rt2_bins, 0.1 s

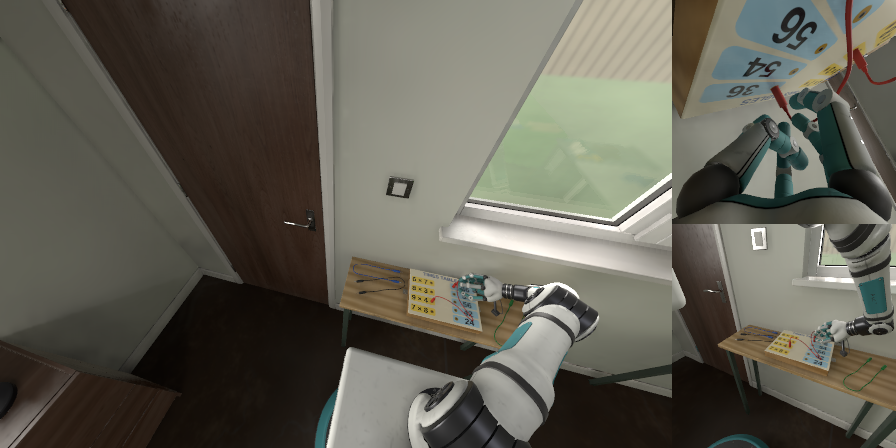R 625 -228 83, 28 77 -57, 15 55 82, 27, tips 0 28 100, 23 -8 147, 11 14 147, -11 15 147, -24 -8 147. Base. Camera 20 204 1017, 65 17 -74, 25 -97 0

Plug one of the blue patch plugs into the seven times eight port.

0 121 127 137 131 131 126 212 128 128 128 128 128 128 128 128 128 128 128 128 128 128 128 128 128 128
